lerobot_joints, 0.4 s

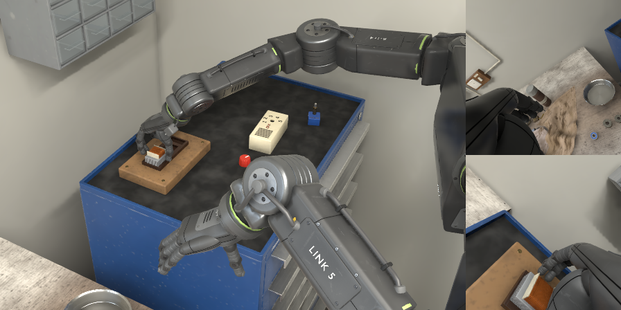R joints 84 20 -100 59 57 -59 68, 702 -141 55, -2 0 -100, 96 -26 -2, 51, tips 13 7 104, 20 71 105, 6 71 105, -8 33 55, -18 33 48. L joints 75 80 -55 124 74 -80 42, 467 326 244, 0 0 -100, -100 0 0, 81, tips 13 10 103, 18 -89 104, 3 -90 105, -11 -90 102, -24 -88 86. Torso joints 832. Base. Camera 327 853 848, 15 -78 -60, -98 -21 3
{"right_j1.pos": 84.4, "right_j2.pos": 19.9, "right_j3.pos": -99.7, "right_j4.pos": 59.0, "right_j5.pos": 57.5, "right_j6.pos": -59.4, "right_j7.pos": 67.6, "right_grip.pos": 64, "right_thumb_x.pos": 12.6, "right_thumb_y.pos": 7.0, "right_thumb_z.pos": 104.5, "right_index_x.pos": 20.0, "right_index_y.pos": 70.9, "right_index_z.pos": 105.4, "right_middle_x.pos": 5.7, "right_middle_y.pos": 71.2, "right_middle_z.pos": 105.3, "right_ring_x.pos": -8.5, "right_ring_y.pos": 33.5, "right_ring_z.pos": 54.6, "right_little_x.pos": -17.8, "right_little_y.pos": 33.0, "right_little_z.pos": 47.5, "left_j1.pos": 75.1, "left_j2.pos": 80.1, "left_j3.pos": -55.4, "left_j4.pos": 123.5, "left_j5.pos": 74.0, "left_j6.pos": -80.4, "left_j7.pos": 42.2, "left_grip.pos": 100, "left_thumb_x.pos": 12.6, "left_thumb_y.pos": 10.4, "left_thumb_z.pos": 103.3, "left_index_x.pos": 17.7, "left_index_y.pos": -89.1, "left_index_z.pos": 104.2, "left_middle_x.pos": 3.4, "left_middle_y.pos": -89.5, "left_middle_z.pos": 105.2, "left_ring_x.pos": -10.5, "left_ring_y.pos": -90.1, "left_ring_z.pos": 102.1, "left_little_x.pos": -23.7, "left_little_y.pos": -87.9, "left_little_z.pos": 85.7, "t1.pos": 831.8, "forward.pos": 0.0, "left.pos": 0.0, "turn_left.pos": 0.0}

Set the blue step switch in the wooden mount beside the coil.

{"right_j1.pos": 88.8, "right_j2.pos": 32.2, "right_j3.pos": -99.4, "right_j4.pos": 77.3, "right_j5.pos": 57.2, "right_j6.pos": -62.9, "right_j7.pos": 68.6, "right_grip.pos": 63, "right_thumb_x.pos": 12.6, "right_thumb_y.pos": 8.1, "right_thumb_z.pos": 104.5, "right_index_x.pos": 20.0, "right_index_y.pos": 71.1, "right_index_z.pos": 105.4, "right_middle_x.pos": 5.7, "right_middle_y.pos": 71.2, "right_middle_z.pos": 105.3, "right_ring_x.pos": -8.6, "right_ring_y.pos": 33.6, "right_ring_z.pos": 54.3, "right_little_x.pos": -18.1, "right_little_y.pos": 33.1, "right_little_z.pos": 48.7, "left_j1.pos": 74.8, "left_j2.pos": 80.2, "left_j3.pos": -55.6, "left_j4.pos": 123.8, "left_j5.pos": 73.8, "left_j6.pos": -80.1, "left_j7.pos": 42.4, "left_grip.pos": 100, "left_thumb_x.pos": 12.6, "left_thumb_y.pos": 10.4, "left_thumb_z.pos": 103.3, "left_index_x.pos": 17.7, "left_index_y.pos": -89.1, "left_index_z.pos": 104.2, "left_middle_x.pos": 3.4, "left_middle_y.pos": -89.5, "left_middle_z.pos": 105.2, "left_ring_x.pos": -10.5, "left_ring_y.pos": -90.1, "left_ring_z.pos": 102.1, "left_little_x.pos": -23.7, "left_little_y.pos": -87.9, "left_little_z.pos": 85.7, "t1.pos": 834.2, "forward.pos": 0.0, "left.pos": 0.0, "turn_left.pos": 0.0}
